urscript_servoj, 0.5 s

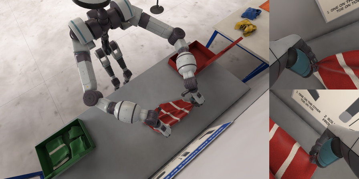R joints 86 26 -69 68 49 -57 30, 939 -101 901, -1 0 -100, 98 22 -1, 0, tips 21 44 154, 29 63 155, 5 63 154. L joints 87 36 -73 74 40 -67 59, 925 260 901, -1 1 -100, -96 -29 0, 0, tips 23 -51 151, 29 -74 154, 6 -70 153. Torso joints 499. Base. Camera 954 -305 1988, -38 20 -90, 60 80 -7
servoj([1.5024, 0.4544, -1.2053, 1.1828, 0.8583, -1.0031, 0.5243]) # right
rq_move(255) # right
set_thumb([0.021, 0.044, 0.154]) # right
set_index([0.029, 0.063, 0.155]) # right
set_middle([0.005, 0.063, 0.154]) # right
servoj([1.5169, 0.6339, -1.2690, 1.2840, 0.6962, -1.1608, 1.0289]) # left
rq_move(255) # left
set_thumb([0.023, -0.051, 0.151]) # left
set_index([0.029, -0.074, 0.154]) # left
set_middle([0.006, -0.070, 0.153]) # left
set_torso([0.499])
set_base([0.000, 0.000, 0.0000])

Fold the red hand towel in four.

servoj([1.5268, 0.5234, -1.2074, 1.3232, 0.8412, -1.0832, 0.6261]) # right
set_thumb([0.025, 0.078, 0.139]) # right
set_index([0.028, 0.040, 0.144]) # right
set_middle([0.006, 0.053, 0.149]) # right
servoj([1.5420, 0.6806, -1.2531, 1.3921, 0.7291, -1.2119, 1.0044]) # left
set_thumb([0.025, -0.075, 0.141]) # left
set_index([0.029, -0.055, 0.147]) # left
set_middle([0.006, -0.061, 0.150]) # left
set_base([0.000, 0.000, -0.0001])
